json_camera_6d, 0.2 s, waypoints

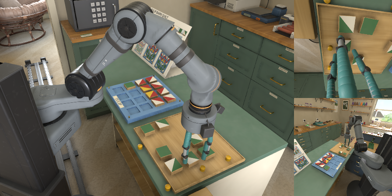R 154 189 801, 0 81 59, -96 -16 22, 61. Base. Camera 671, 0 -81 -58
{"arm": {"position": [0.154, 0.189, 0.801], "rotation": [-0.273, 0.564, -0.779, -0.962, -0.157, 0.224], "gripper": 0.061}, "base": [0.000, 0.000, 0.000]}

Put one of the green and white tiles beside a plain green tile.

{"arm": {"position": [0.154, 0.196, 0.806], "rotation": [-0.274, 0.564, -0.779, -0.962, -0.158, 0.224], "gripper": 0.060}, "base": [0.000, 0.000, 0.000]}
